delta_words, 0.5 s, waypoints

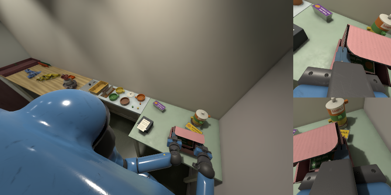R 400 762 257, 37 51 78, 89 5 -45, 2. L 215 763 327, 23 50 83, 97 -5 -24, 2. Base. Camera 919, 0 72 70, 100 0 0

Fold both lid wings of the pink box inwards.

R right 1 down 20 near 9 tipaway 6 ccw 4 tipright 4 close 2 L left 6 down 17 near 7 tipaway 7 cw 4 tipright 1 close 2 B500500500
